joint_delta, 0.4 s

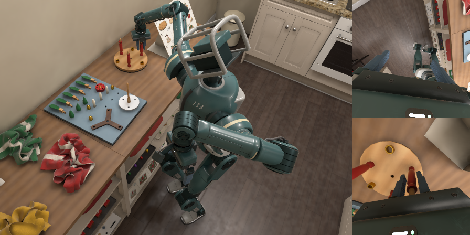R joints 43 123 -92 78 -51 57 40, 74 -725 89, 0 0 -100, -99 13 0, 29. L joints -5 133 38 98 -41 106 -147, 333 303 449, 0 0 -100, 0 -100 0, 110. Torso joints 425. Base. Camera 581 668 1232, -32 -54 -78, -90 43 8

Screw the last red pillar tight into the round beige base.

R595505483503420538060500 L501499500502500499501500 B500500500
